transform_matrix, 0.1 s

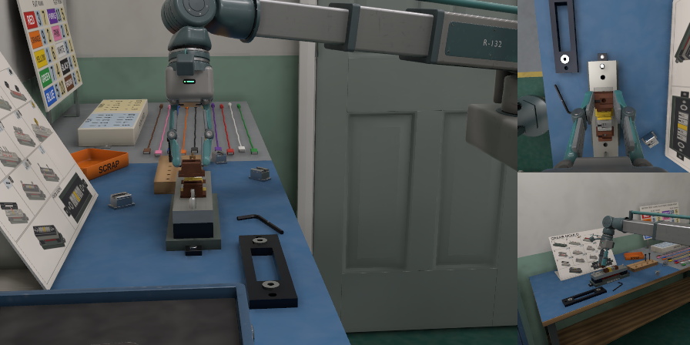R 760 342 972, 0 34 -94, 100 0 0, 30. Base. Camera 743 1370 1217, -8 -96 -25, -100 8 0
matrix: 0.001 1.000 0.002 0.760 0.940 -0.002 0.340 0.342 0.340 0.001 -0.940 0.972; gripper: 0.030
base: 0.000 0.000 0.000

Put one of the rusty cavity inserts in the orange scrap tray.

matrix: 0.059 0.998 0.022 0.787 0.939 -0.063 0.339 0.303 0.340 0.001 -0.940 0.985; gripper: 0.001
